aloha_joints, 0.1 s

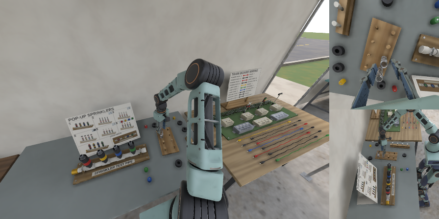R joints 30 44 31 99 -30 45 -12, 541 -63 114, 0 1 -100, -47 89 0, 50. Torso joints 406. Base. Camera 1 106 754, 74 -27 -62, -34 -94 0
[0.527, 0.772, 0.547, 1.725, -0.526, 0.793, -0.214, 0.36, 0.406, 0.000, 0.000, 0.000]

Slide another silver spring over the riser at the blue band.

[0.520, 0.787, 0.537, 1.723, -0.534, 0.778, -0.209, 0.36, 0.406, 0.000, 0.000, 0.000]
